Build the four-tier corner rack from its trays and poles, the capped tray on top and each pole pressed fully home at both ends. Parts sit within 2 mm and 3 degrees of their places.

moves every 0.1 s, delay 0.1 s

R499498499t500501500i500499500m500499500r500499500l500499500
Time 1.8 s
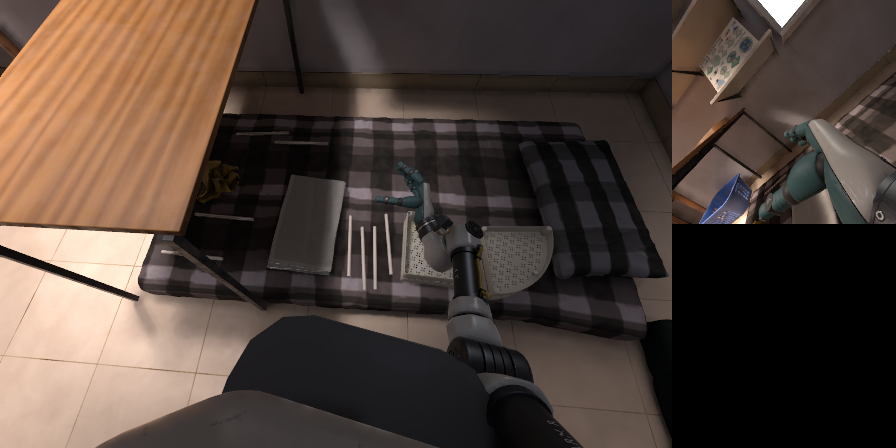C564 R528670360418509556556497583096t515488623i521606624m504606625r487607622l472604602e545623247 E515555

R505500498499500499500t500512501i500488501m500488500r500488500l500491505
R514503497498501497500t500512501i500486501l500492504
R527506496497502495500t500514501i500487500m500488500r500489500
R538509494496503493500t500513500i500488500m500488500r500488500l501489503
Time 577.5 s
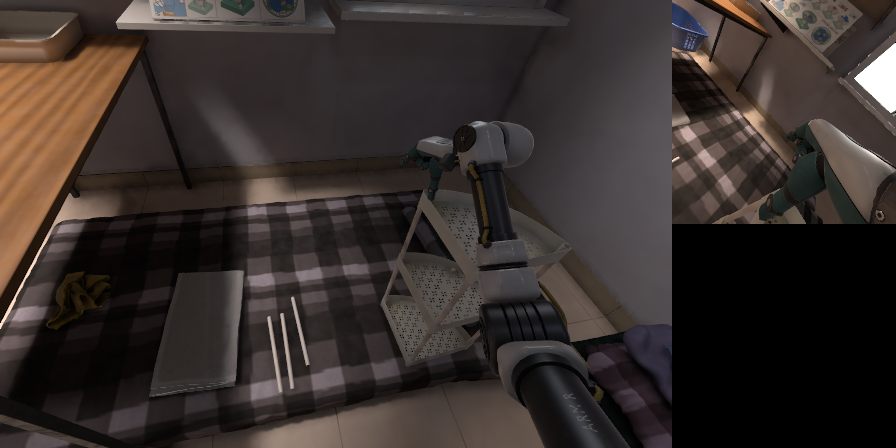C547 R557612393489598518451479585069t515488623i516602625m506543574r490540566l478539559e570599291 E483532

B526481579
B525482577
B523483573
B521485567
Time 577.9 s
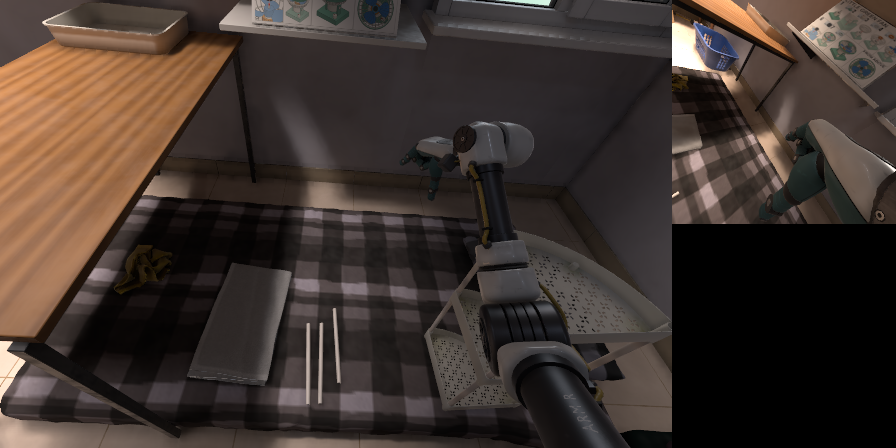C547 R557612392489598518451479585069t515488623i516602625m506543574r490540566l478539559e570599290 E483532

B519486558
B516488549
B512491538
B508494526
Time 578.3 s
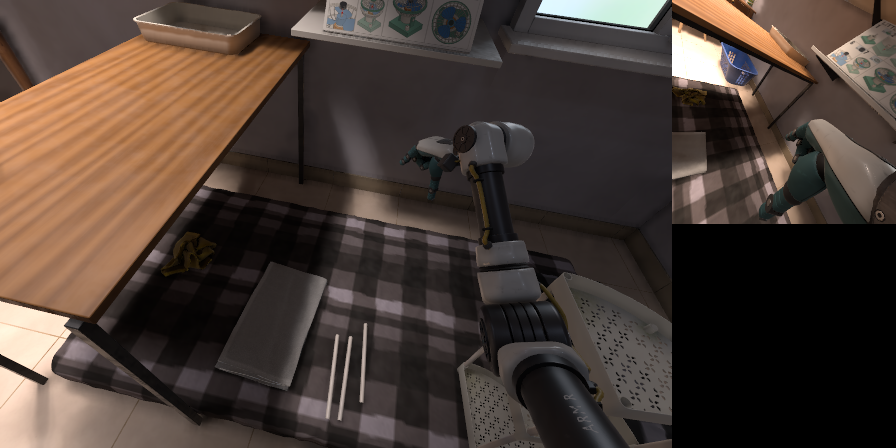C548 R557612392489598518451480585069t515488623i516602625m506543574r490540566l478539559e570599290 E483532

B504497513
hold
hold
hold
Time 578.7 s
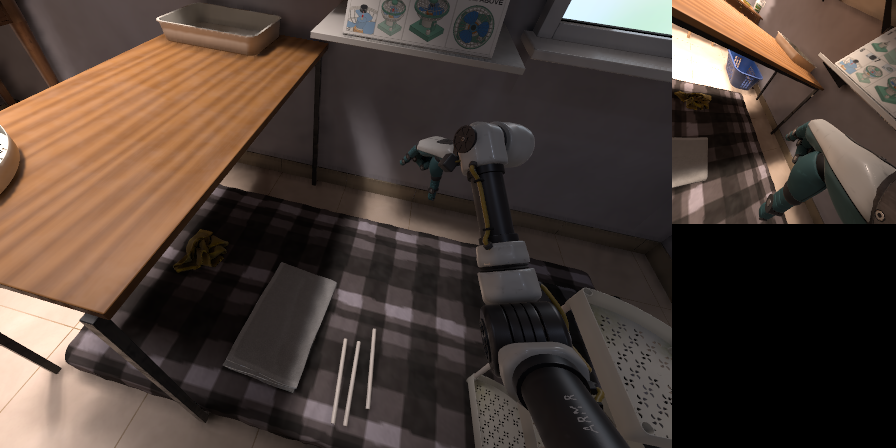C547 R557612392489598518451479585069t515488623i516602625m506543574r490540566l478539559e571599290 E483532

hold
hold
hold
hold
hold
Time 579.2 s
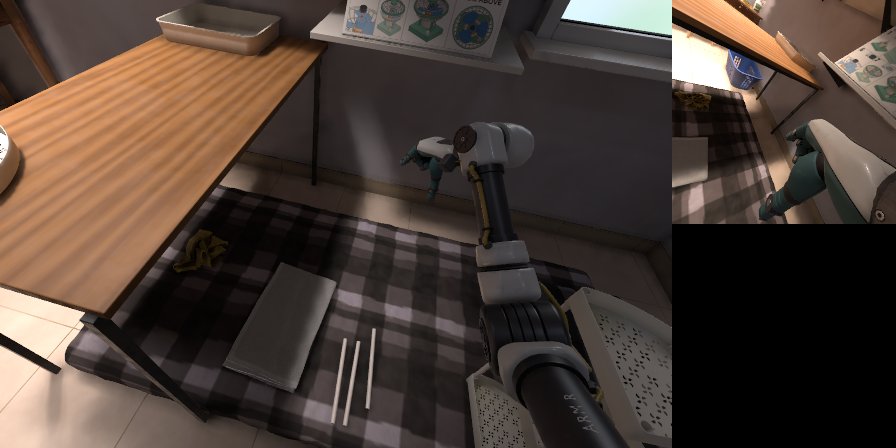C547 R557612393489598518451479585069t515488623i516602625m506543574r490540566l478539559e570599290 E483532

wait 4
R500501499
R500508499e500508502
R499517499499500500500e502519503
R499525499e503529504
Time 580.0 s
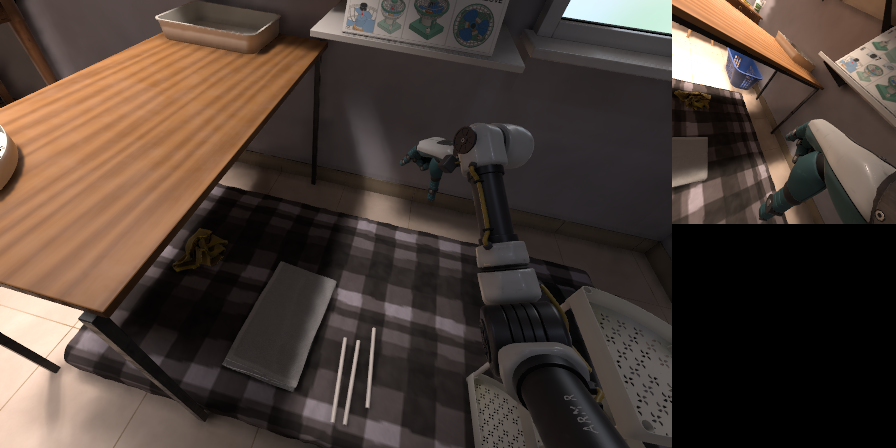C548 R558613391489598517451480585069t515488623i516602625m506543574r490540566l478539559e571599289 E483532

R500527499e505532503
R500527499500500500500e506532502
R499523498e505530503
R499518499500500500500e505528504
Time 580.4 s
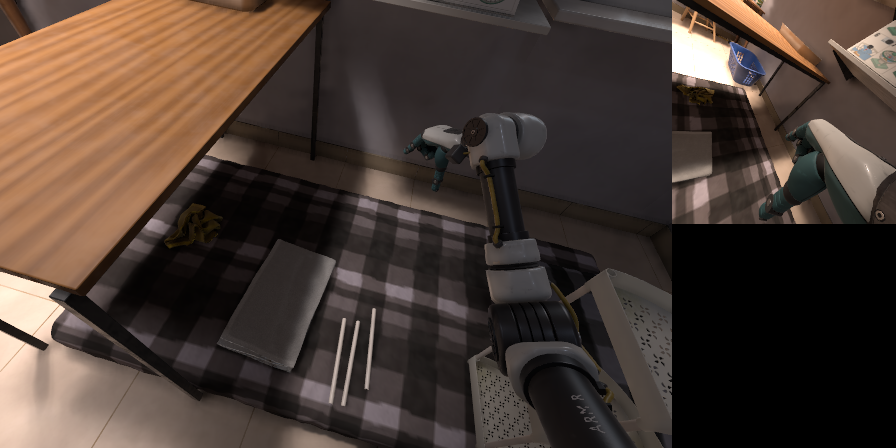C552 R561612383489598516451481585069t515488623i516602625m506543574r490540566l478539559e576599281 E483532

R500517499e506528505
R500519499e506529505
R500518499e507528504
R499516499e508527504
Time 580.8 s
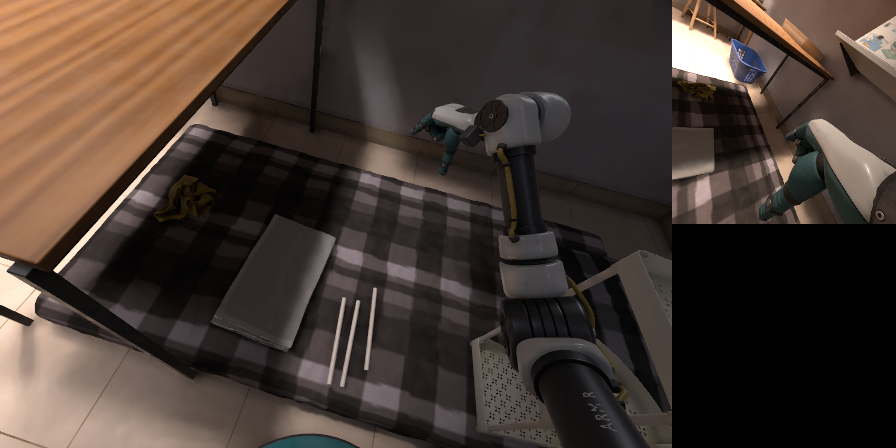C556 R564606375490598516452481586069t515488623i516602625m506543574r490540566l478539559e582596275 E483532

R499515499e508526505
R500511498501500500500e509525505
Re509519506
R500495499501500500500
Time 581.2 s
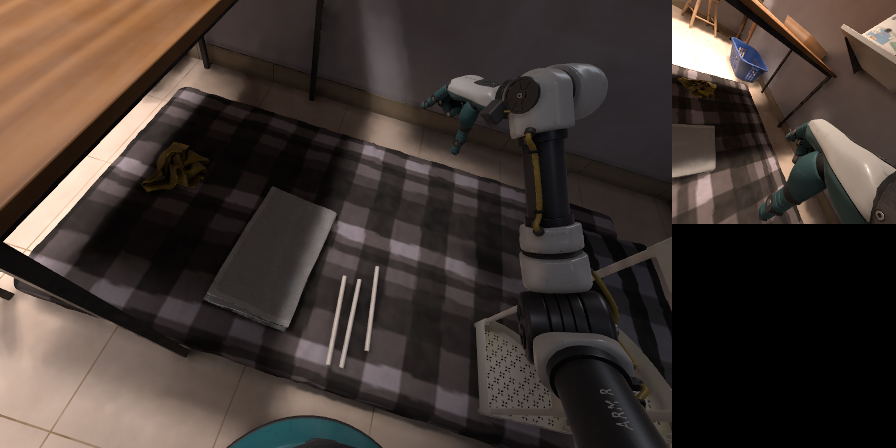C560 R567597367490598517453480586069t515488623i516602625m506543574r490540566l478539559e588591268 E483532

hold
R499495499501500500500
R499502498
hold
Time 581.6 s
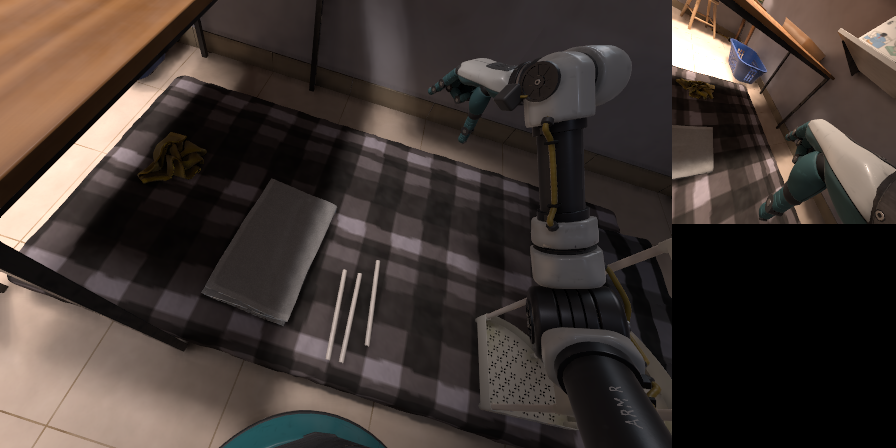C560 R567594367490598518453479586069t515488623i516602625m506543574r490540566l478539559e589590268 E483532

hold
hold
hold
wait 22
R498508496499498500500t500515501i499489500
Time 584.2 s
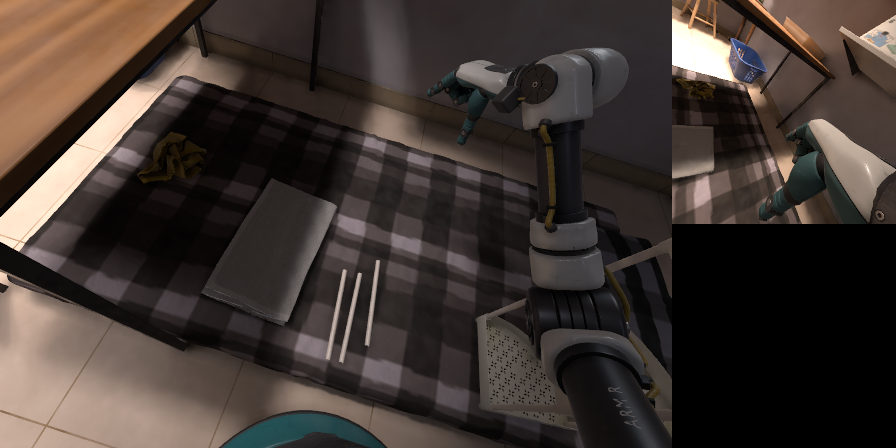C560 R567595367490598518453479586069t515488623i516602625m506543574r490540566l478539559e589590268 E483532

R497519492497495499500t500516501
R495532486495493498500t500513498i500490498
R494539482494491498500t500508493i500490487
R494545479494490498500t501511486i501488483
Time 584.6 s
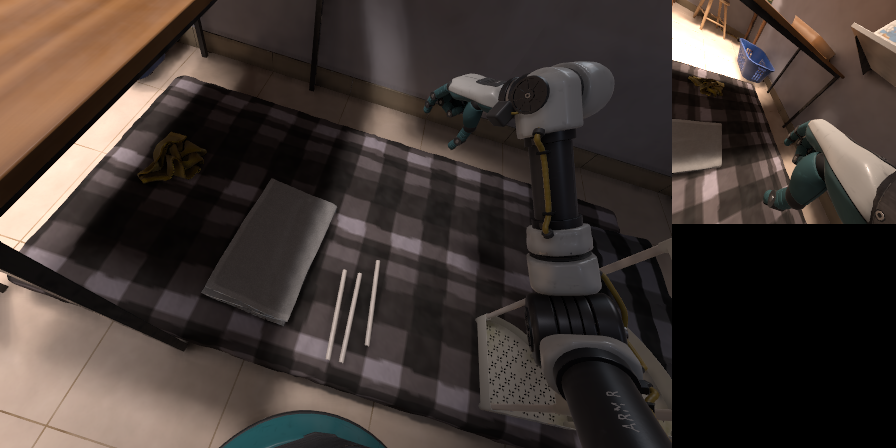C560 R566605363490599512447484583046t515505623i515588624m506543574r490540566l478539559e589594264 E483532

R494547477494489498500t501510485i501490486
R494548474495488498500t501511489i501491494
R495548472495488499500t501511495i501491499
R496547471496488499500t501507499i501495500
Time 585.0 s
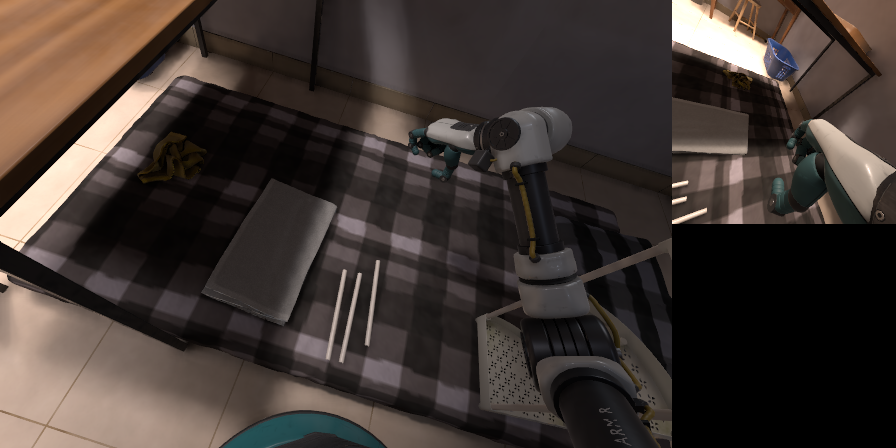C560 R564625353492600503434492574024t516519607i516573608m506543574r490540566l478539559e590599256 E483532

R496546471496489499500t500502500i500496500
R496546470497489498500i500498500
R497546469498488498500
R498546469499488498500i500498499
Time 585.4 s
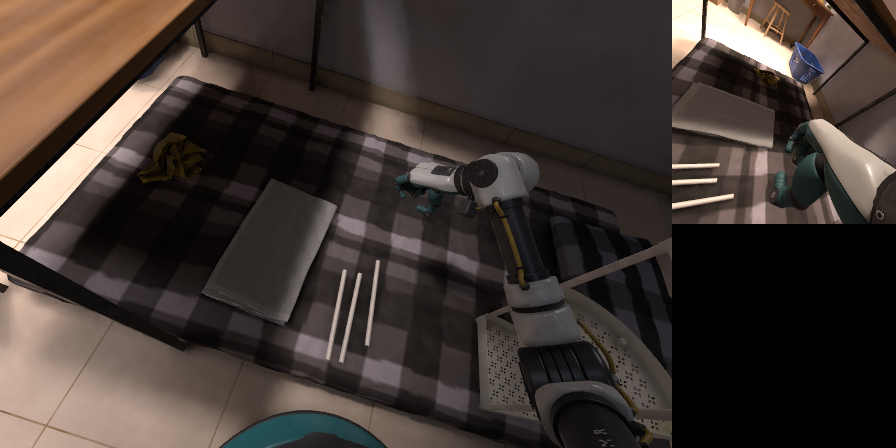C560 R562645341494600497422497563017t516523607i517568608m506543574r490540566l478539559e590604248 E483532

R498546469501488498500t501503499i501496499m500500499r500500499l501500499
R499546470502488498500t500501499i500499499m500501500r500499500l501500500
R499547470504488498500t501502500i500502500r500500501
R499547472506488498500m500500501r500500501l500500501
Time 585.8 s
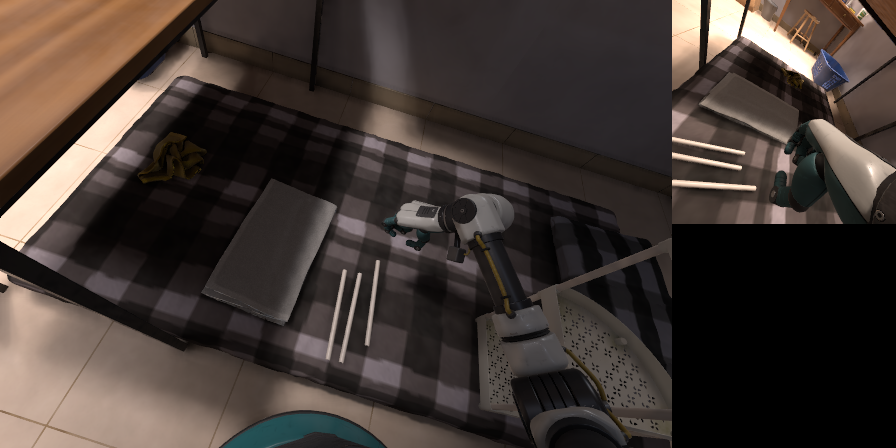C560 R562665328497600497412499548015t517525606i517566607m506543574r490540566l479539559e588609240 E483532

R498549472508488497500
R498550474509489497500
R497550475510490497500
R496549476511491496500
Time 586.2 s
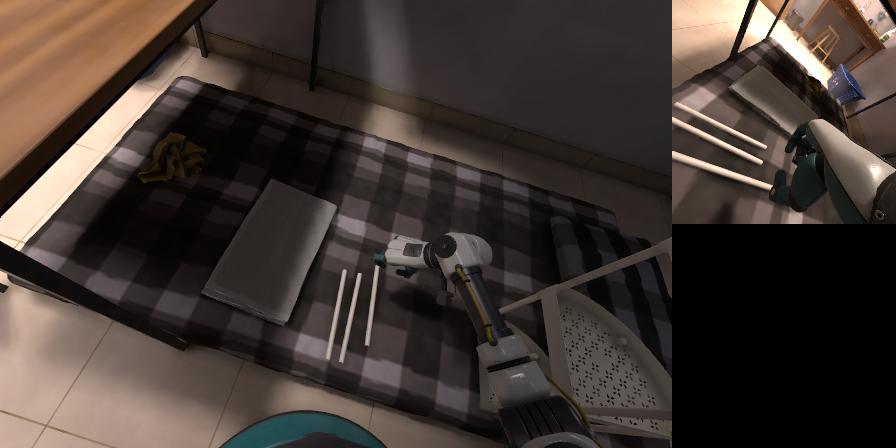C560 R561687318500600508406498533015t518526606i517568607m506543574r490540566l479539560e583615232 E483532

R495548475511492496500
R495546474510493496500
R496541475509495496500
R496532479507497497500
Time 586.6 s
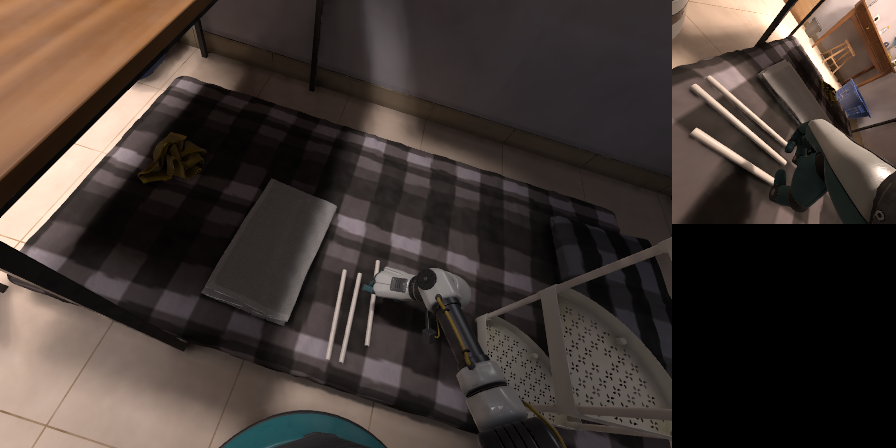C560 R559707308504597523403499522015t518526606i517568607m506543574r490540566l479539560e576619226 E483532

R497521485505498498500
R498510492
hold
R500498499
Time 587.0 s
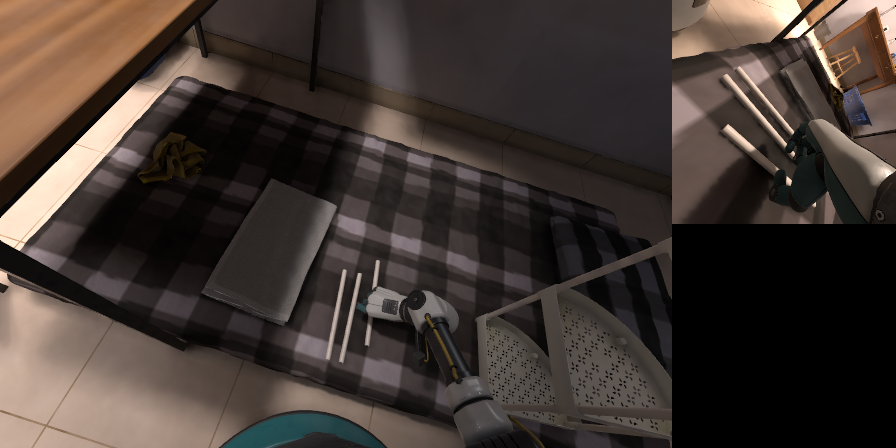C560 R558715303506596528402500520015t518526606i517568607m506543574r490540566l479539560e574620224 E483532

hold
R501500500
R500509501
R500518501
R499520501
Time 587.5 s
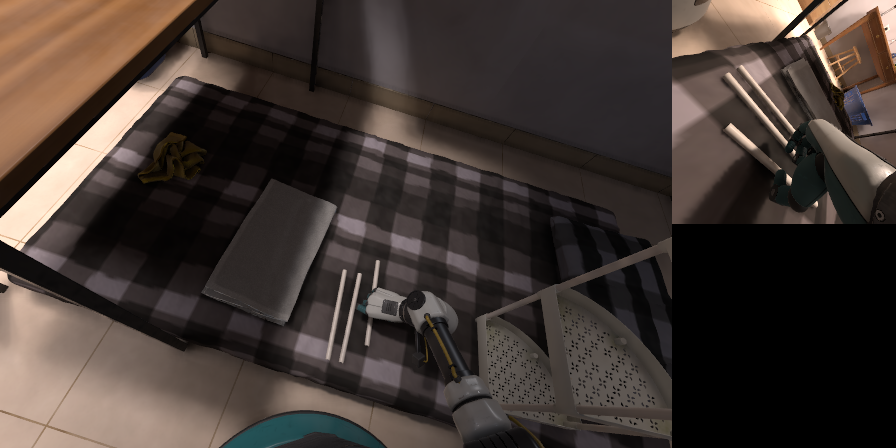C560 R558718303506596528402500520015t518526606i517568607m506543574r490540566l479539560e572620228 E483532

R499517501
R499513500
R500510500
R500505500
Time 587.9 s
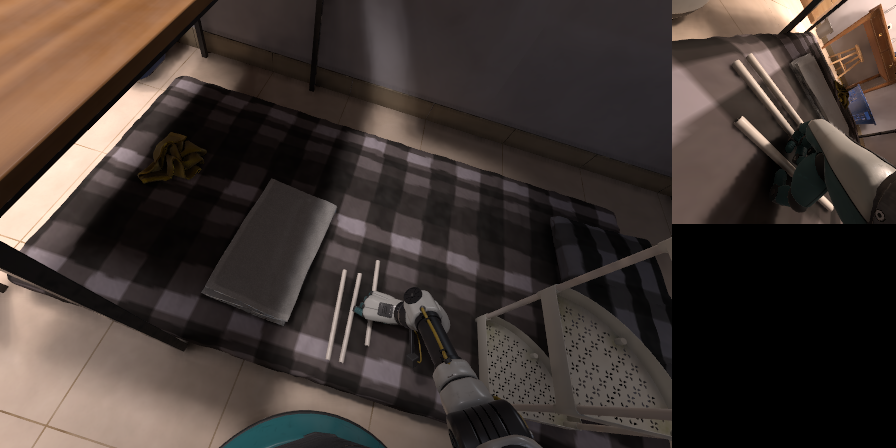C560 R558726304506596528402500520015t518526606i517568607m506543574r490540566l479539560e569619236 E483532

Rt499500501
Ri499500502
Rt500501501r500500499
Rt500504500i500497501m500500498r500500498l500500498
Rt501511497i501491498m500500497r500500497
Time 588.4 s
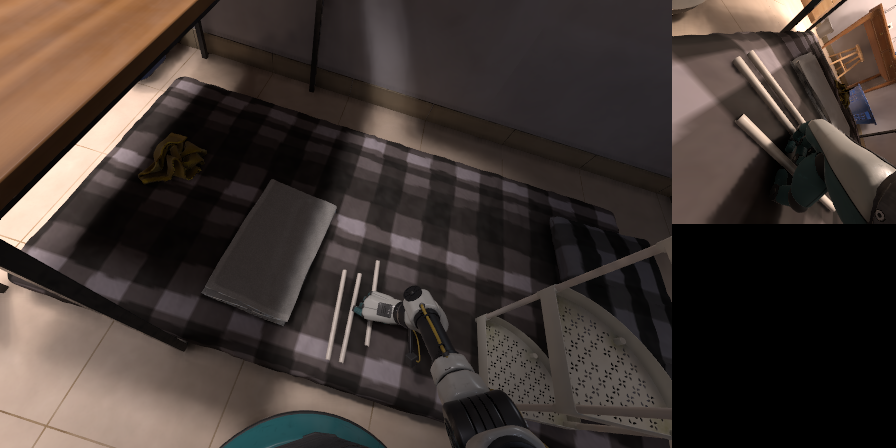C560 R558726305506596528402500520013t517527605i517568606m506543574r490540566l479539560e568620237 E483532

Rt502517494i503485494m500500497r500500497l501500497
Rt503516494i503485494m500500497r500500497
Rt502512495i502488496m500500497r500500497l501501498
Rt501512495m500500497r500500497l500500498
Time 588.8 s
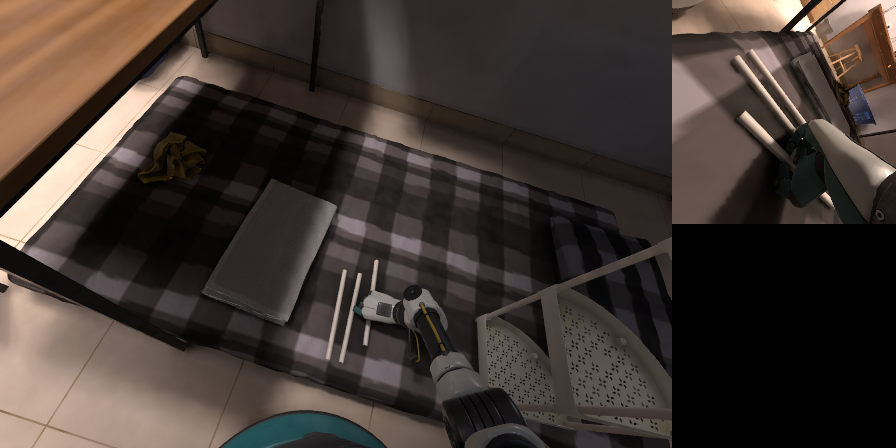C560 R558726305505596528402499520001t518536603i519561604m506543570r490540562l479539556e568619237 E483532

Rt501513494i502486495m500500497r500500497l500500498
Rt502514493i503485494m500500497r500500497l500500498
Rt501514492m500500497l500501498
hold
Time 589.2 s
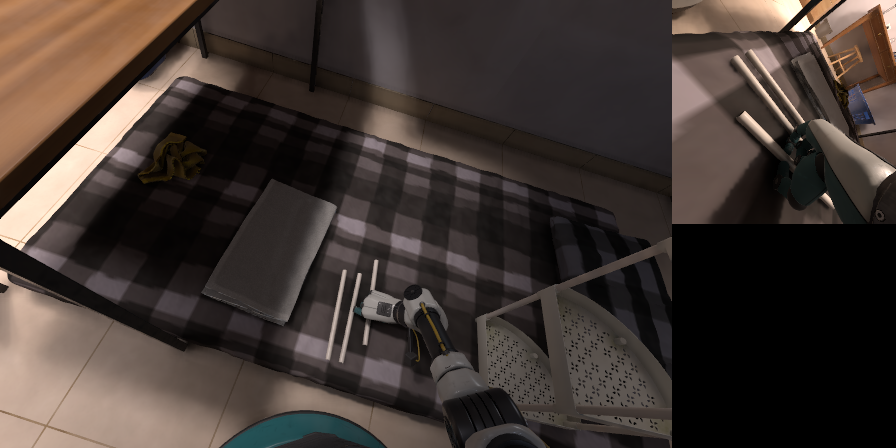C560 R558726304505596528402499520000t518537604i518561605m506543566r491540559l479540554e568619237 E483532

Rt502515492i503484493m500501498r499501498l500501498
hold
hold
R502502497m500501499r500502499l500501499
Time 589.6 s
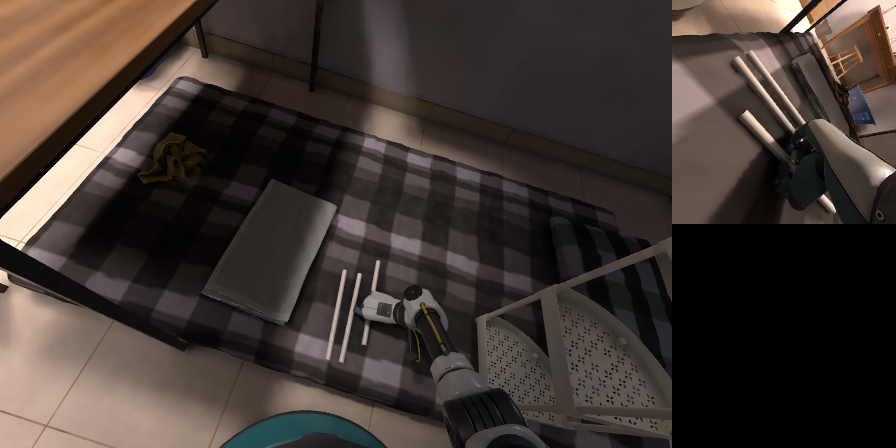C560 R558726305505596528402499520001t518537604i519561605m506545563r490541556l478541551e568619238 E483532

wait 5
Rt501508496i501492497
Rt500499500i500499500
Rt500498501i500502500
Rt500496501i500504500
Rt500493501i499507501m500499503r500499502l500499501
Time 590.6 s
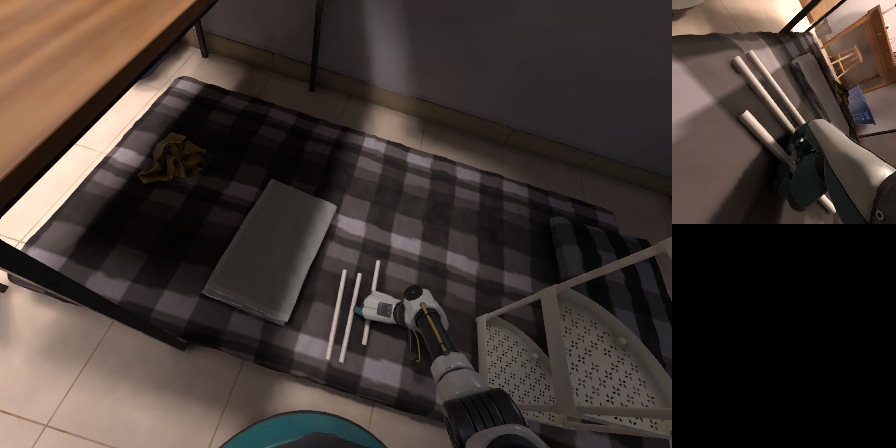C560 R558726305505596528402499520002t518536604i519562604m506545563r490542556l478542551e568619237 E483532

Rt499491503i498508503m500499507r500497503l501497503
Rt499488504i498509504m500498507r500499506l500499504
Rt500488504i498508505m500500506r500499504l500499503
Rt500489504i498507505m500500504r500500503l500501504
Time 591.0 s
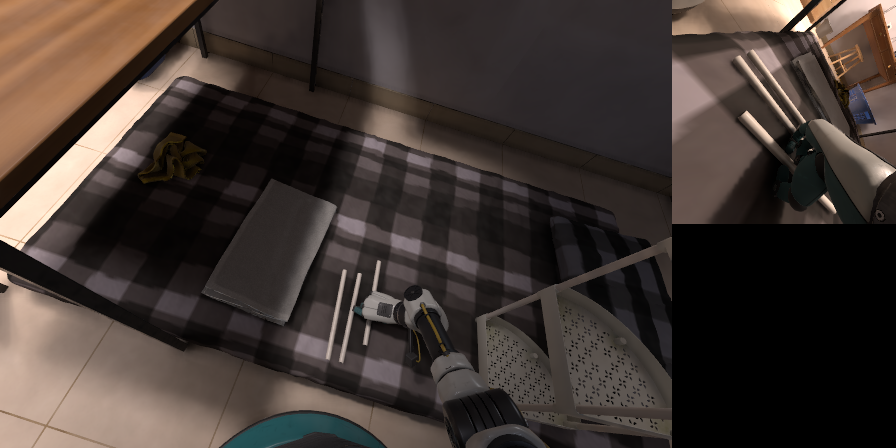C560 R558726305506596528402500520012t517528604i518568605m506543570r490540561l478540554e568619237 E483532

Rt500494503i498505504m500500504r500500505l501499505
Rt501502500i500499501m500500501r500500503l501499503
Rt501508498i501494499m500500497r500501499l501500499
R500498497t502513497i502490497r500500497
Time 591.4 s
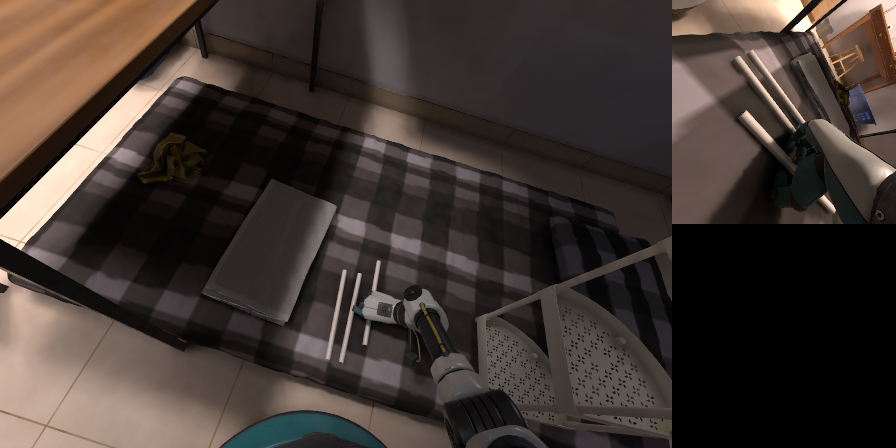C560 R558726305506596529402500520016t516525605i517568606m506543573r490540565l479539559e568619237 E483532

R500490497m500500497r500500497l501500497
R500481499t501505500i501496500m500500497r500500497l500500498
R500475501t499490503i498508504m500499503r500500502l500500502
R500475500t499488503i498510504m500500505r500499503
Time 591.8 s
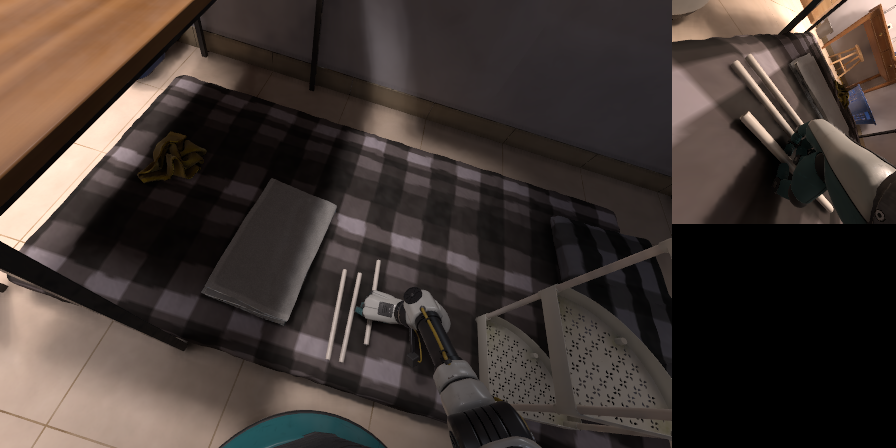C560 R558722304506596528402500520002t518534604i519561605m506543569r490540561l479540555e571620229 E483532

R500477499t499491502i498508503l500500503
R500484499t500498500i500501500r500500502
R500492499t500501500
Rl500499501
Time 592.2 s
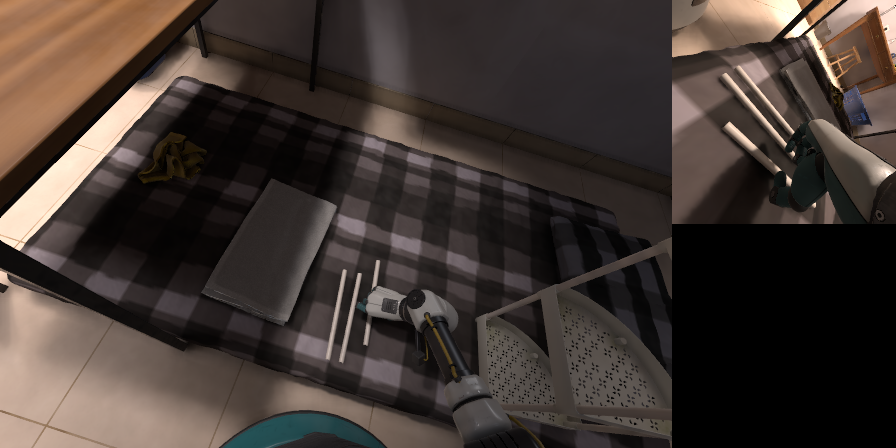C560 R558714304506596528402500520016t517525606i517569608m506543574r490540565l479540559e574620224 E483532

Rt500501500r500501501
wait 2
R500498500
R500498501
hold
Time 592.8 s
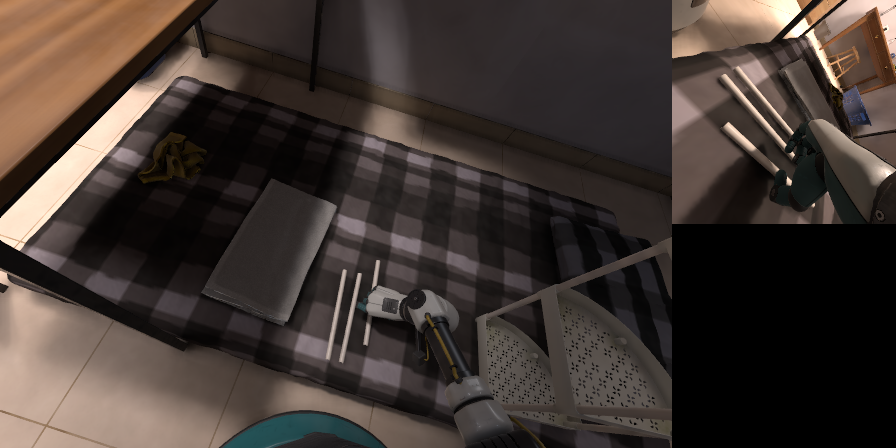C560 R558714304506596528402500520015t517526606i517568608m506543574r490540566l478539560e574620224 E483532

hold
hold
R493490501498498500500
R486481502497496500500
R478469504495493498500
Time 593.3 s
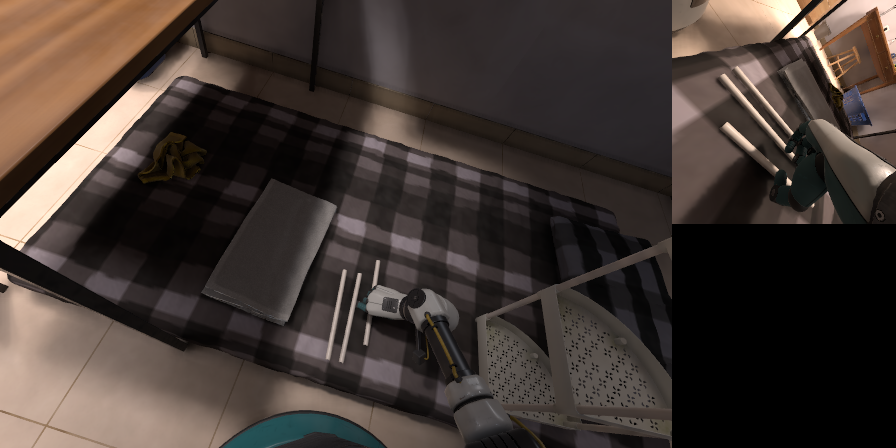C560 R556712305505596527402500518015t517526606i517568608m506543574r490540566l478539560e574620224 E483532

R477466501494492495500
R483480491497494494500
R493504477501497496500
R504522470504503501500
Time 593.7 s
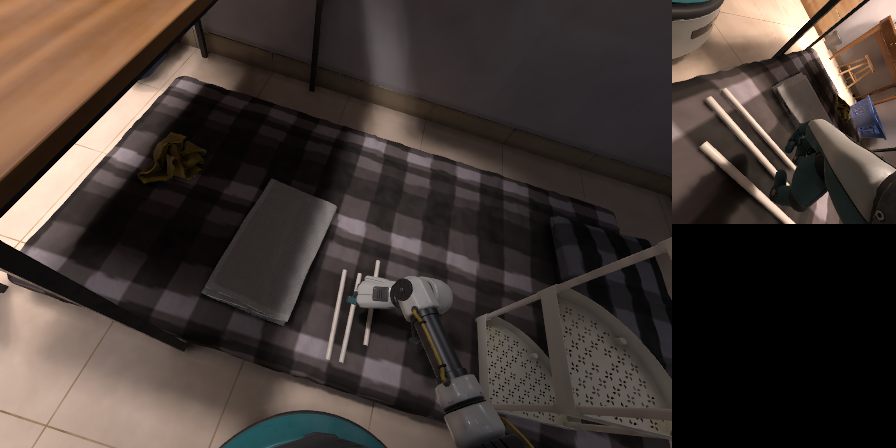C560 R549703303509597522401507509015t517526606i517568608m506543574r490540566l478539560e571621219 E483532

R512528471505508505500
R516525476504509505500
R514517482504508503500
R508507490502505501500
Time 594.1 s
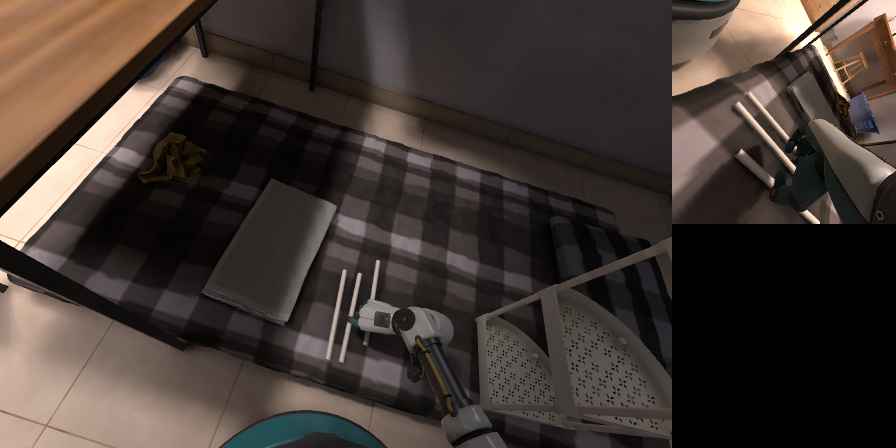C560 R553714292506596527402501519015t517526606i517568608m506543574r490540566l478539560e575620212 E483532

hold
R500498501
hold
R500500500
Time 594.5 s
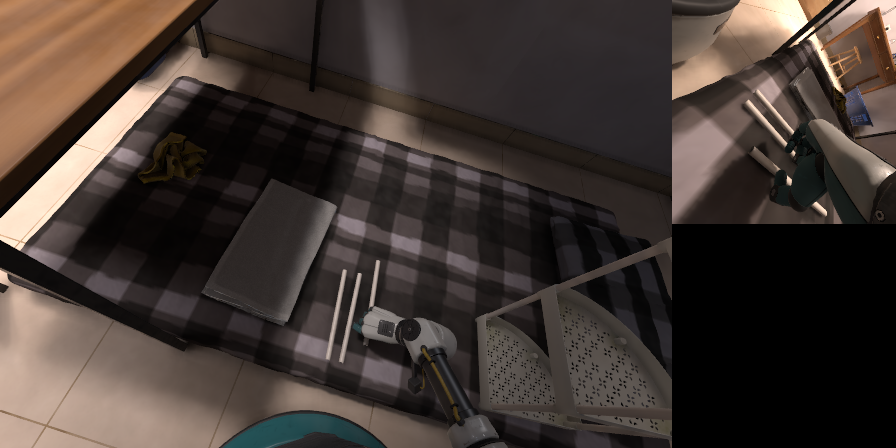C560 R555715291507596528402501522015t517526606i517568608m506543574r490540566l478539560e575620211 E483532

R499508500
R499518499
R499521499
R499518499
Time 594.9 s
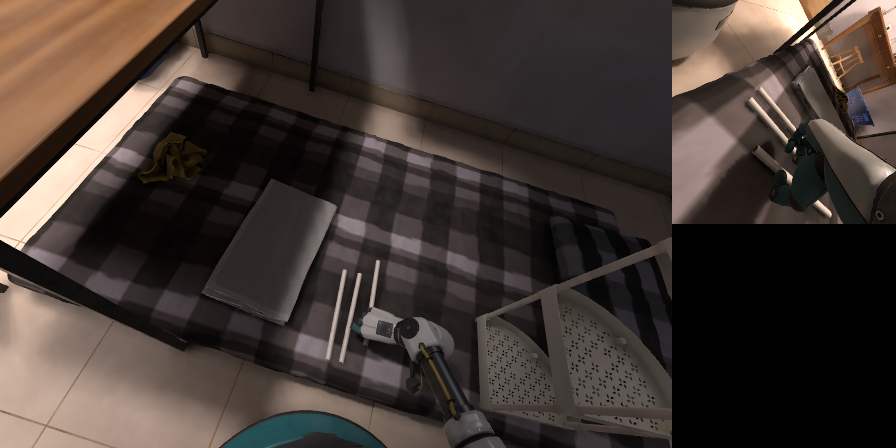C560 R555721290507596528402501522015t517526606i517568608m506543574r490540566l478539560e572621215 E483532

R500514499
R500511499
R500505500
R501503498500500500500
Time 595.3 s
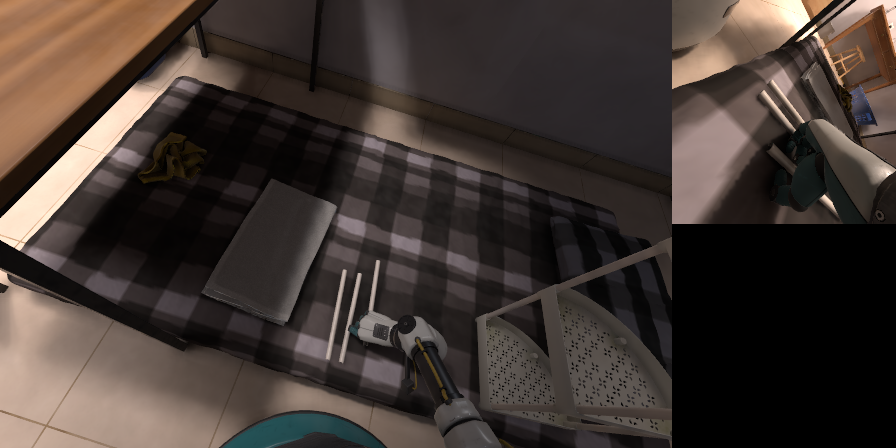C560 R554726291507596528402500522015t517526606i518567606m506543574r490540566l478539560e570622219 E483532

R501502498i499501502
Ri499501503
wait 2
Rt501500501i499502503
hold
Ri499502504
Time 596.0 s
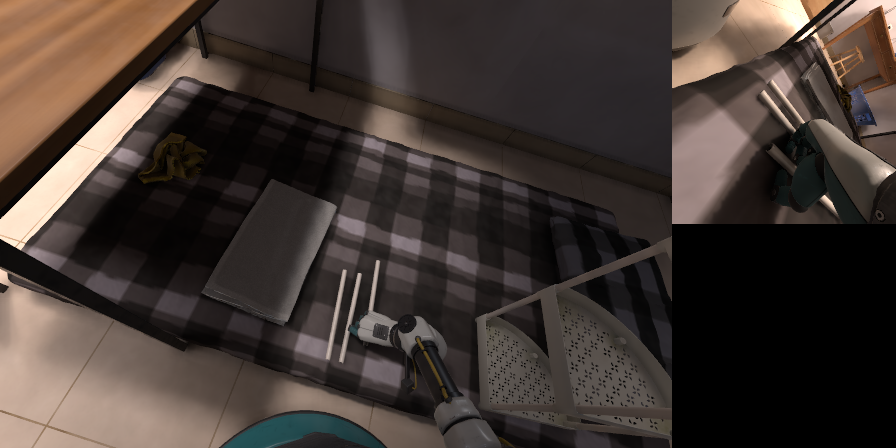C560 R554726291506596528402500522014t517526606i517567607m506543574r490540566l478539560e570622220 E483532

hold
Rt501499501i499503504
R501503499
hold
hold
Rt501499502i498504505
Ri498505505
hold
hold
Rt502499501i499506504
hold
Ri499507504
Ri498507504
hold
Ri498507505
Ri498508505
hold
Rt502498501
hold
Ri498509505
Rt501498501
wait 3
Ri498510505
hold
hold
Rt500498501
hold
Ri498510506
hold
Rt500499501
hold
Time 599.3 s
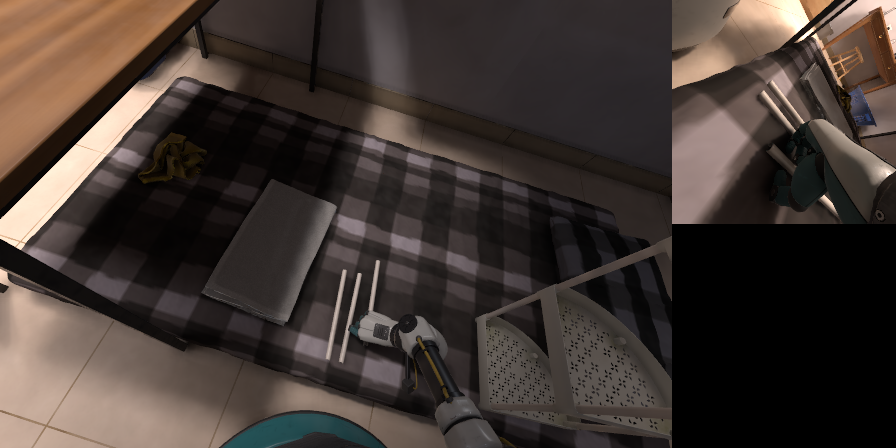C560 R555726291506596528402499521015t517526607i517568608m506543574r490540566l478539560e571622220 E483532

Ri498511506
hold
Rt499499501
hold
hold
hold
hold
hold
Rt500500501
hold
hold
hold
Rt500499500
hold
hold
hold
Ri497511506
hold
hold
hold
hold
Rt500501500
hold
hold
Ri497512506
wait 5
R500500500
R500492500
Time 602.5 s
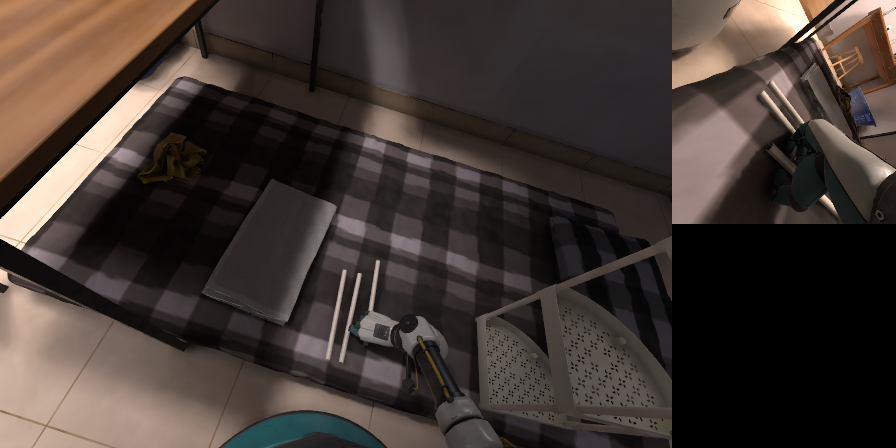C560 R555725291506596528402499521015t517526607i517569609m506543574r490540566l478539560e571621219 E483532

R499484500
R499478500i499504501
R500475500i501492496
R500478500i502489495
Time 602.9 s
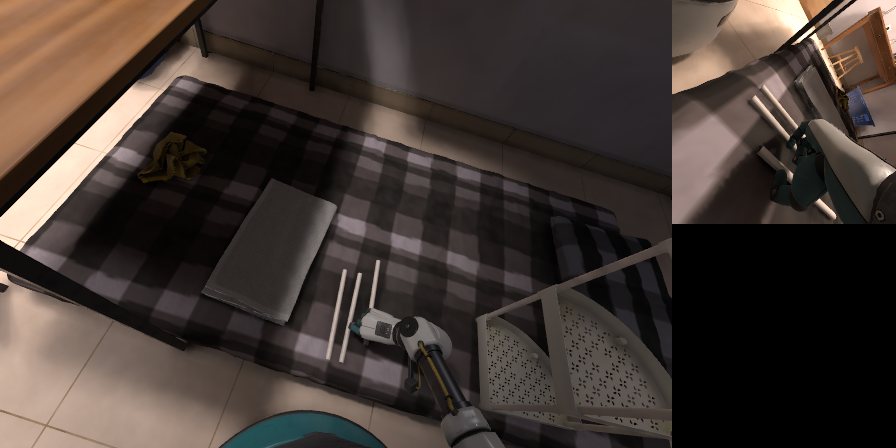C560 R555718291507596528402500522019t517526607i515577612m506543574r490540566l478539560e574620212 E483532

R500484500i502491496
Ri501496498
hold
R500499499t500499500
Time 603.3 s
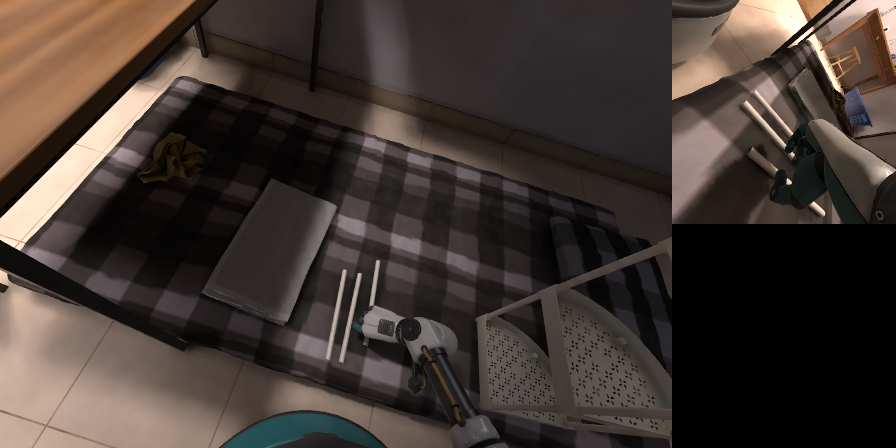C560 R555714291507596528402500522014t517526607i517568608m506543574r490540566l478539560e575620210 E483532

hold
R502494500499499500500
R506486501498497500500
R509476502497496500500
R510467503495495501500
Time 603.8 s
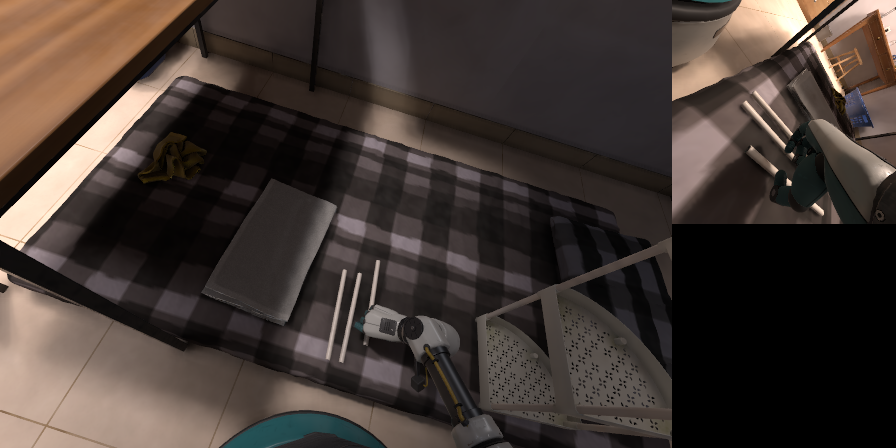C560 R556711291506596527402501519015t517525607i517568608m506543574r490540566l478539560e579618210 E483532

R508470511496498504500
R502487523499503507500
R497509528501506506500
R497525524504505500500
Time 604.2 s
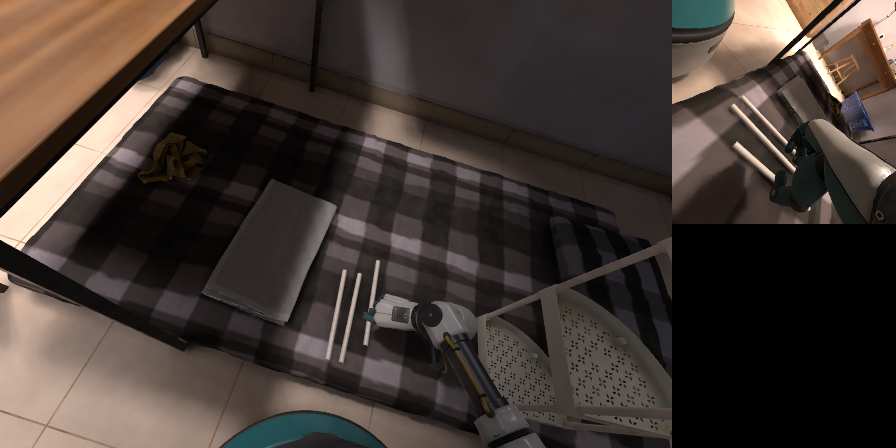C560 R558703297500597523402495519015t517525607i517568608m506543574r490540566l478539560e583617217 E483532

R498529516504503496500
R498524508504500494500
R499515504503499495500
R499506500501500497500
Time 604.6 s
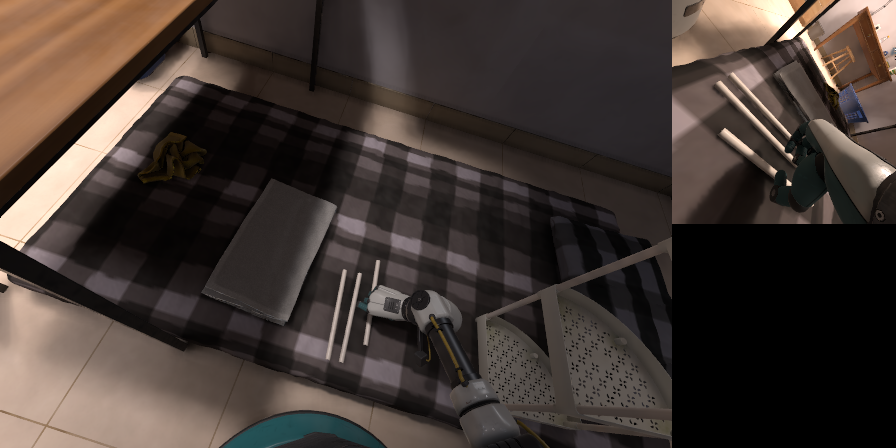C560 R558714304505596528402499522015t517525607i517568608m506543574r490540566l478539560e574620224 E483532

hold
hold
hold
R500509500
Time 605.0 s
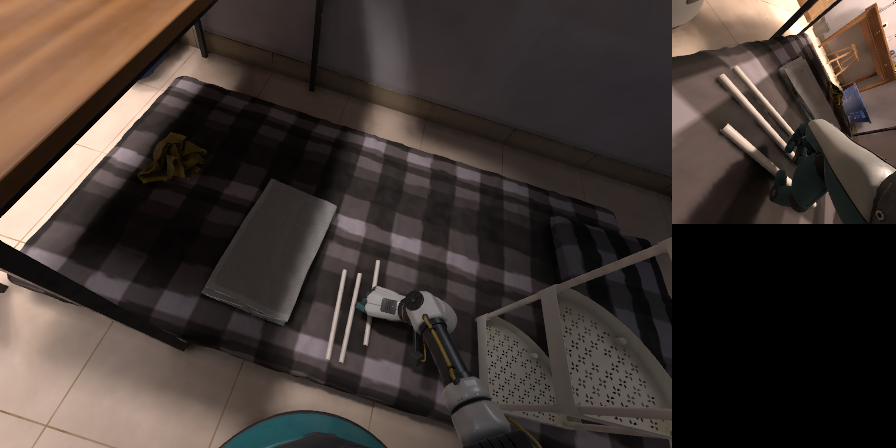C560 R558715304507596528402500522015t517525607i517568608m506543574r490540566l478539560e574620224 E483532

R500519500
R500522500
R500518500
R500514500
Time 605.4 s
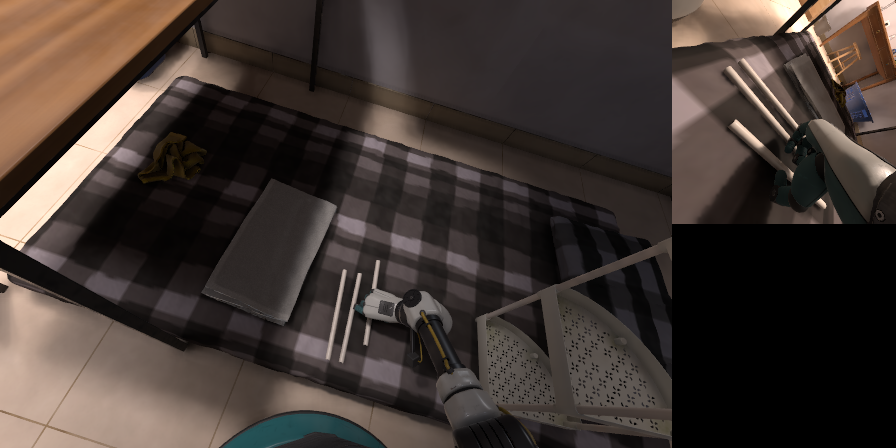C560 R558723304506596528402500522015t517525607i517568608m506543574r490540566l478539560e570620232 E483532

R500510500
R500505500
hold
hold
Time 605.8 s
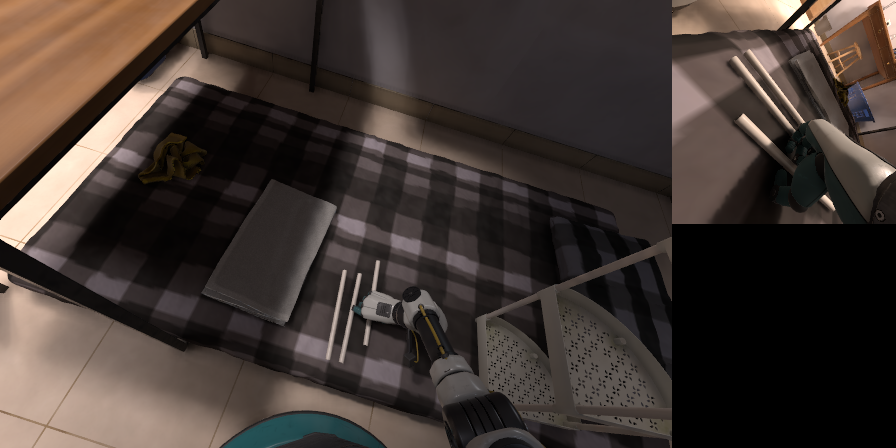C560 R558726305506596528402500522014t517526606i518567606m506543574r490540566l478539560e568620237 E483532

Rt501504501i500497502
hold
Ri500497502
Ri500497502
Rt501503501i500497502
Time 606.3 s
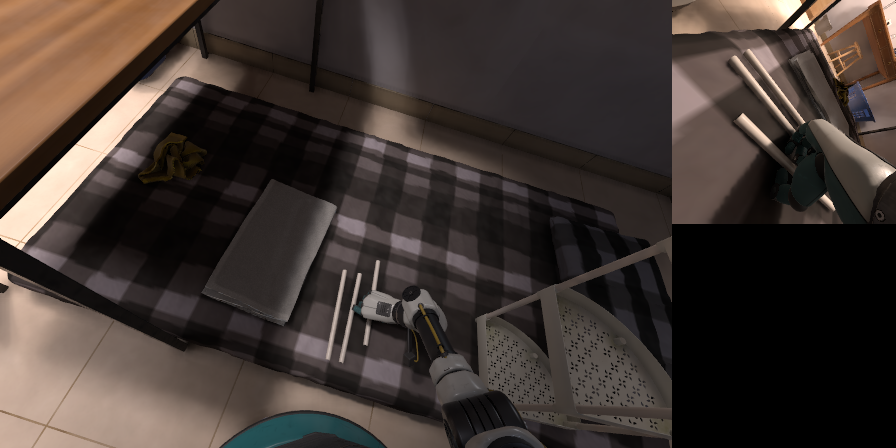C560 R558726305506596528402500522011t517528606i518565606m506543574r490540566l478539560e568620237 E483532

Ri500497502
Rt500498501i500497502
Ri500497502
Ri500497502
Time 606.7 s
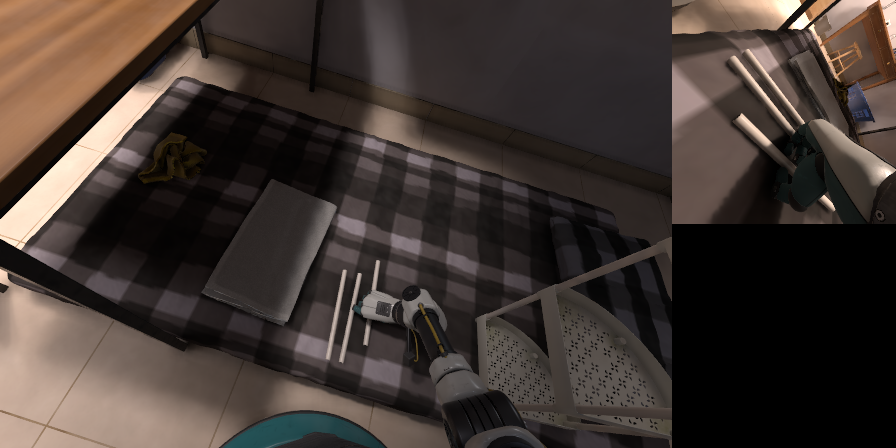C560 R557726305506596528402499522009t517529606i518563606m506543574r490540566l478539560e568620237 E483532

Rt501503499i500499500
Rt501511497i501492497m500500497r500500498l501501498
Rt503518493i503486493r500500497
Rt503517493i503485493m500500497l501500497
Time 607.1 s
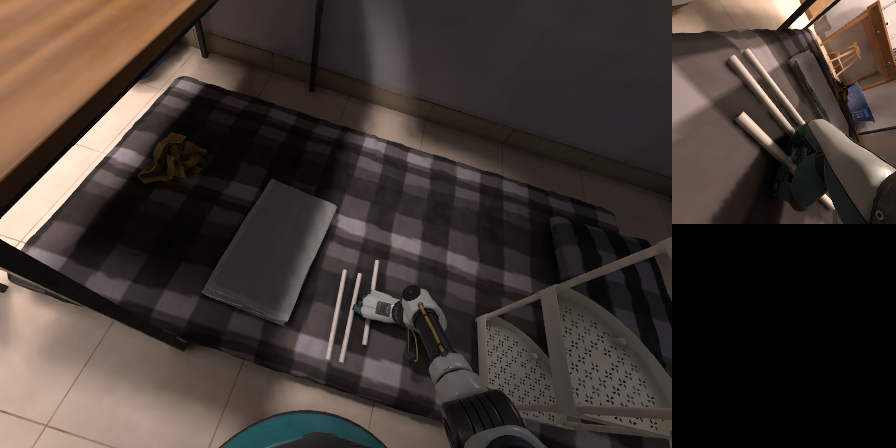C560 R557726305506596528403499522001t518535604i519560604m506543572r490541564l479540558e568620237 E483532

Ri502486494m500500497r500500497l500500497
Ri502485494m500500497r500500497
Rt501513493m500500497r500500497l500500498
Rm500500497r500500497l501501498
